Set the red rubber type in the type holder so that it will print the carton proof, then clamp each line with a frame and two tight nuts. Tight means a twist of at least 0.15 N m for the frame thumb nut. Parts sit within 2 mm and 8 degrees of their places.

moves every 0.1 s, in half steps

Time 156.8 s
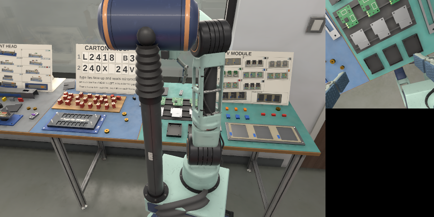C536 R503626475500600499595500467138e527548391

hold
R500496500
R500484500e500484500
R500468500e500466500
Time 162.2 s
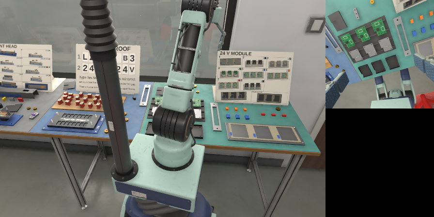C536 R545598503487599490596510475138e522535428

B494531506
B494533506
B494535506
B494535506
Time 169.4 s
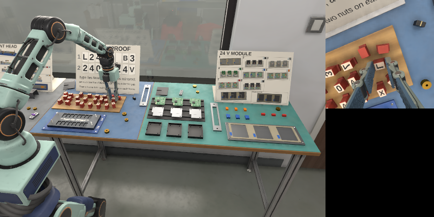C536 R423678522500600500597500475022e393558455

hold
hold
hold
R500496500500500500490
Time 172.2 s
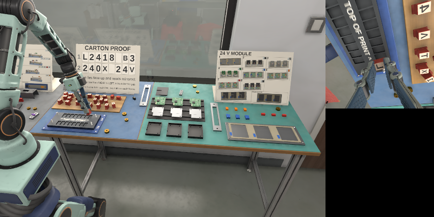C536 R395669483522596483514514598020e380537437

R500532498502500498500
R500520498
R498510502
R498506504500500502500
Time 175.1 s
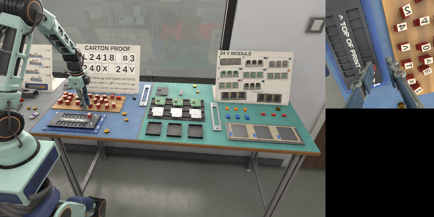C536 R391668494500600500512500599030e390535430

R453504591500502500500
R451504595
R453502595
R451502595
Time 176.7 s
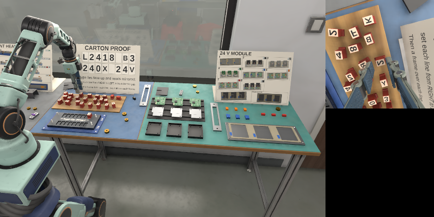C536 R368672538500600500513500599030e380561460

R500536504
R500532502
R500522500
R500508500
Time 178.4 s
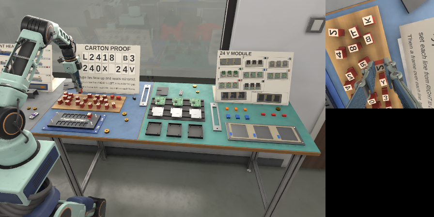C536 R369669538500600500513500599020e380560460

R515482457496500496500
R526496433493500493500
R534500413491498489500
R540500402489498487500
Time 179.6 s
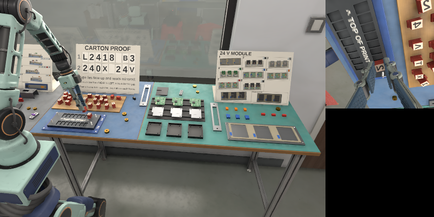C536 R389668486522596485514513598020e378536436

hold
R500502498
hold
hold
R500516498
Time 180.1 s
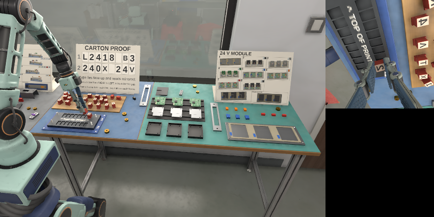C536 R390669484522596484514513598020e378536437

R498530496
R498528498
R500518500
R500510502
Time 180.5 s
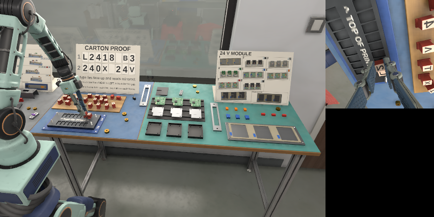C536 R389674484522596484514513598020e378539440

R498506504
R495502505502500502500
R495502505505500507500
R500504502512500516500
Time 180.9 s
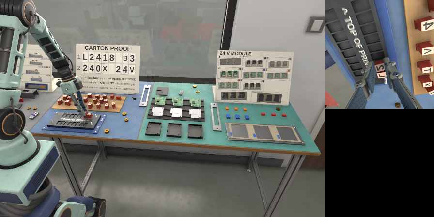C536 R389675484521596484514513598020e379539440

R504504498517500524500
R507506495519498528500
R507506493517498524500
R505504495513500514500
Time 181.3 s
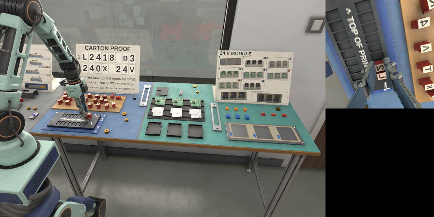C536 R391676483502600499512501599020e389536431

hold
hold
R500502500498500500511
hold
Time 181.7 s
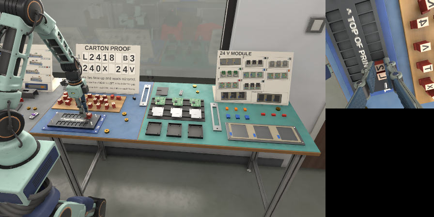C536 R391676483500600500512500599020e390535430

hold
hold
R502496500
R500476500
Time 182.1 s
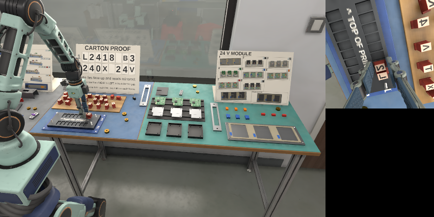C536 R391676483500600500512500599031e390535430

R498458500500502500500
R493460505500510500500
R484474516500522500500
R468490532500546500500
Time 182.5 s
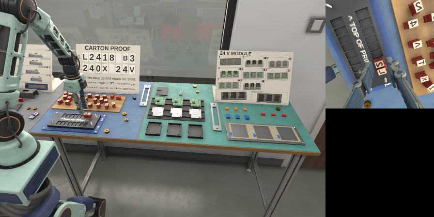C536 R389668485500600501521499598031e387532426

R452500545500568502500
R443504554500580502500
R441504556500586500500
R439502557500586500500
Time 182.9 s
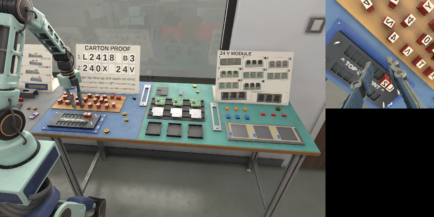C536 R378669496500600500570500571031e379535435

R439502559502588500500
R441502558502588500500
R441502558502588502500
R441502554502584502500
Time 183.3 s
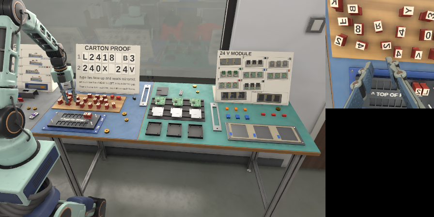C536 R365669508500600500599500512031e368540443

R446502550502578500500
R459502540502558500500
R475502525502538500500
R491500511502518500500
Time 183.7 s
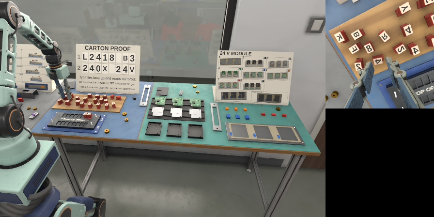C536 R356670517501600500595499468031e360545448

hold
R500500500
hold
hold
R500508500
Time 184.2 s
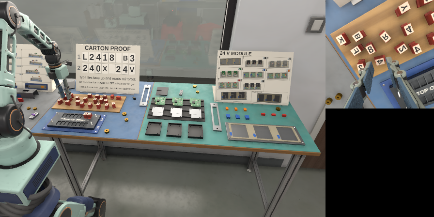C536 R356670517500600501594500466031e359545448

R500516500
R500528500
R500536500
R500530502
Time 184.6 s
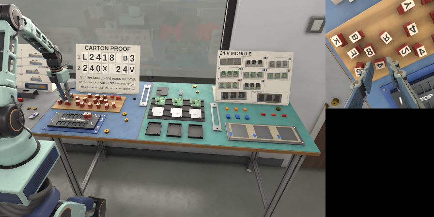C536 R356676518500600500594500466031e359547451

R502520500500500500482
R502508500
R500502500
hold
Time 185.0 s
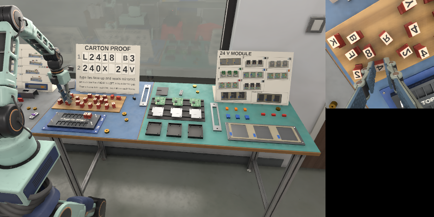C536 R356678518500600500594500466021e359548452

hold
hold
R500496500500500500490
R500478500
R500458500
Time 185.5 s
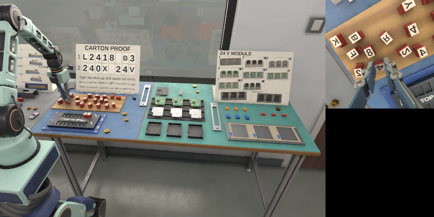C536 R356676518500600501594500466020e359547451

R502448498500498500500
R505452495498492502500
R512470483496476504500
R523490473494458503500
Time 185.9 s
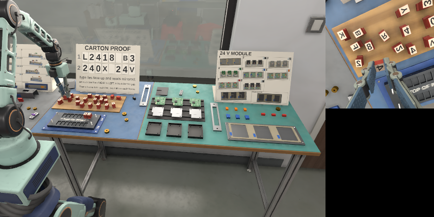C536 R357666516499600500597501474020e361543446

R535502462491438505500
R542500455489424507500
R544500449487420505500
R546500449486420502500
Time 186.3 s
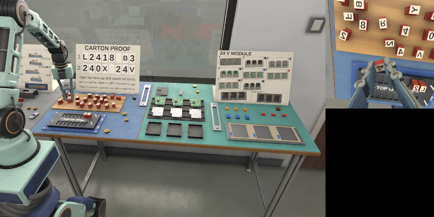C536 R366666505498599490594505534020e371541444

R546502449486420498500
R546500449486418496500
R544500447486418496500
R544500451487420494500
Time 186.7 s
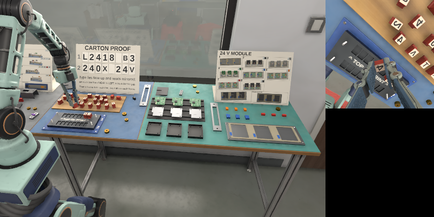C536 R375666495507598483563509577020e375539441

R544500453489424493500
R539502456491430491500
R528510469495450493500
R516516482496470496500
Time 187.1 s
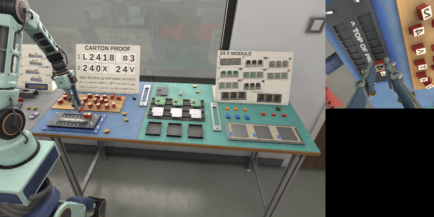C536 R383667486520597483519513597020e376536437

R507512493496486498500
hold
R500500500
hold
R500502500
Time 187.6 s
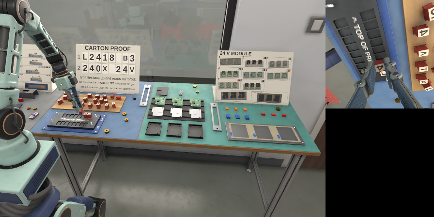C536 R384669485522596483513514598020e376537438

R500516498
R500528498
R500528498502500500500
R500518500
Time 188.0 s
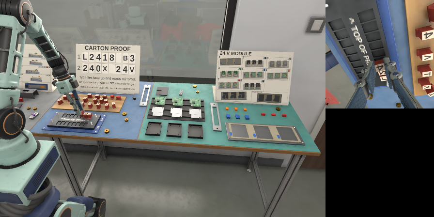C536 R384674485522596484514514598020e376538440

R498510502
R498506504
R497502506502500502500
R497500506505500507500
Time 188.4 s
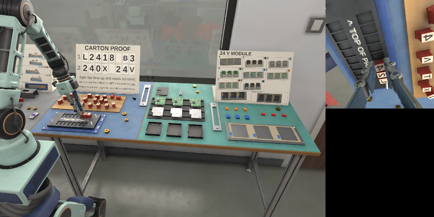C536 R384675485521596485514513598020e376539441

R500502500512500518500
R504504498517500524500
R507506495519500526500
R507508495517498524500
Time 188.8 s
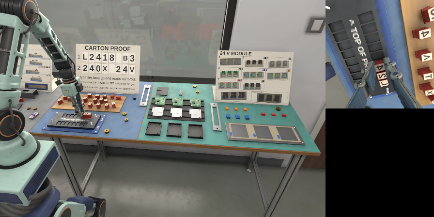C536 R385676484506600495513504599020e384536434

R504504496513498514500
R502500498504500504500
hold
hold
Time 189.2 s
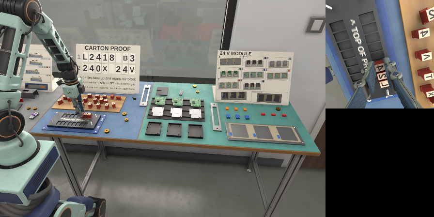C536 R386676484500600500512500599020e388535431

R500502500500500500511
hold
R500500500
hold
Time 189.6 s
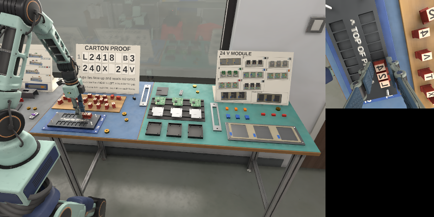C536 R386676484500600500512500599031e388535431

R500486500
R500466500
R508458503500498500500
R521468511500492500500
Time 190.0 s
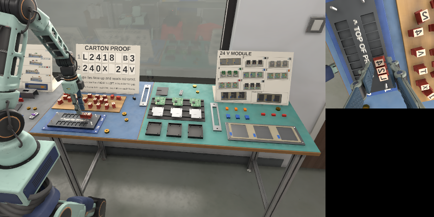C536 R387669484500600500511500599031e387533427

R543484527500484500500
R567496546500474500500
R588502559500466500500
R595504562500464500500
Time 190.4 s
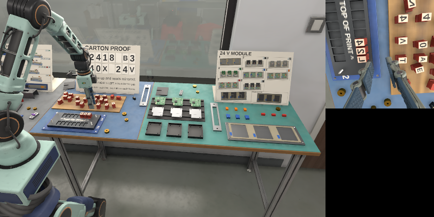C536 R403668495500600500489500599031e395537430

R595504562500464498500
R594504559500464498500
R581504550500468498500
R556504537502478498500
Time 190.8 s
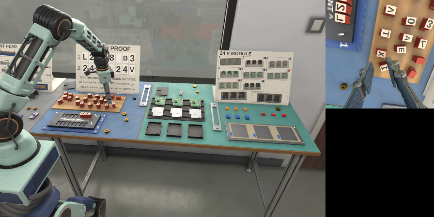C536 R421669507500600499465500594031e408548435

R530502522502488498500
R511500507
hold
hold
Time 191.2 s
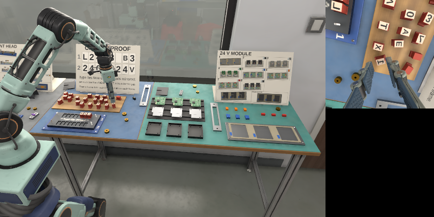C536 R424669508500600500462500592031e410550436

hold
R500506502
R500516502
R500528500
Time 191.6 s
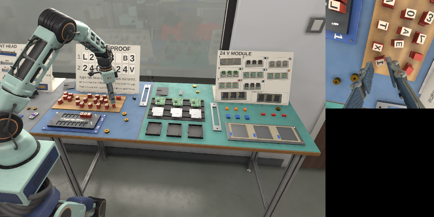C536 R424672508500600500462500593031e410551437

R500536500
R500530500
R500520500
hold
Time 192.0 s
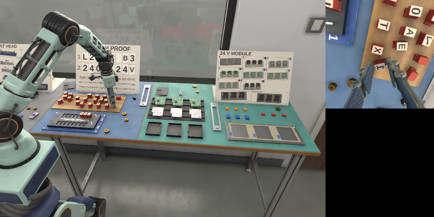C536 R424677508500600500462500593031e411554439

R500502500
R502500500500500500482
hold
R500500500
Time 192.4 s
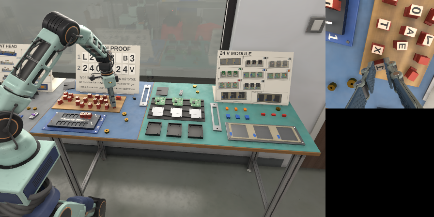C536 R424678508500600500462500593021e411554439

hold
hold
hold
R500496500500500500490
R500476500
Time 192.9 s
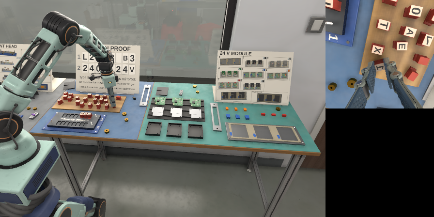C536 R424677508500600500462500593020e411554439

R500454500
R496448498500502500500
R487456494500504498500
R462476481499512494500
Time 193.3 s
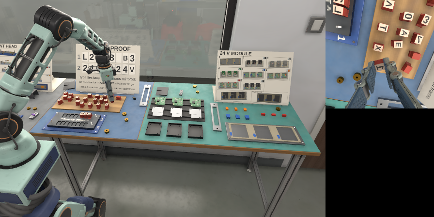C536 R422667507502600501465500594020e408548435

R435492468497520490500
R414500458494526485500
R403500450494530483500
R401500448494532483500
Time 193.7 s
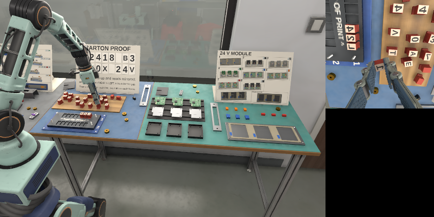C536 R403666498513599496485506599020e393539435

R399500448492534485500
R403500450490534485500
R409502453489530487500
R434510466493522491500
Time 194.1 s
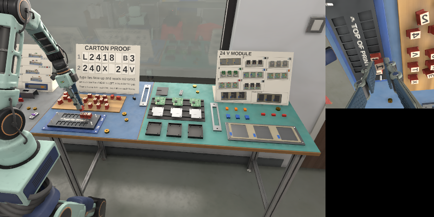C536 R385666488521597487506512599020e378536436

R458518479495516495500
R481514490
hold
hold
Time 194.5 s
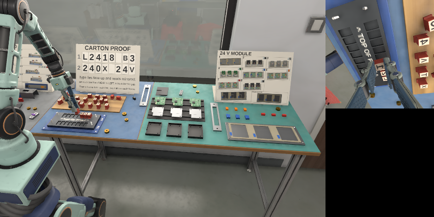C536 R379669485522596483514514598020e375537438

hold
R500516500
R500530498
R502530498
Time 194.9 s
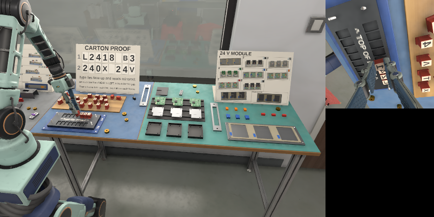C536 R379673485522596483514514598020e375538440

R500520500e509510511
R498510502
R498506504502500500500
R495506505504500502500
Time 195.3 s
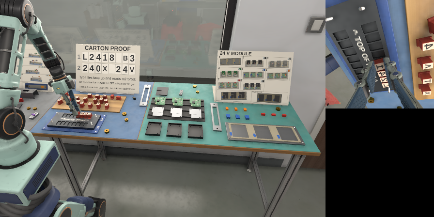C536 R379674485523596483514514598020e376540442

R495506505507500509500
R500508504514500518500
R502510500519500524500
R505508495521500527500
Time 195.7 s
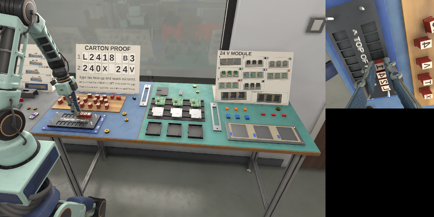C536 R380675485509599494513505599020e381537437

R505508495517500524500
R502508496508500515500
R500506498502500504500
hold
